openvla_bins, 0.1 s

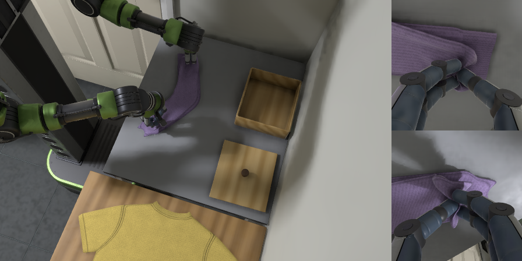R -142 -37 1294, -1 39 92, -80 55 -24, 0, tips 0 -7 146, 12 3 147, -12 6 148. L -20 -270 1393, -1 38 92, -5 -92 38, 0, tips 0 9 146, 12 -3 147, -12 -3 147. Base. Camera 1225, 1 -39 -92

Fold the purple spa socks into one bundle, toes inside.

127 128 131 128 128 128 0 128 128 128 128 128 128 128 128 128 127 128 131 128 128 128 0 128 128 128 128 128 128 128 128 128 128 128 128
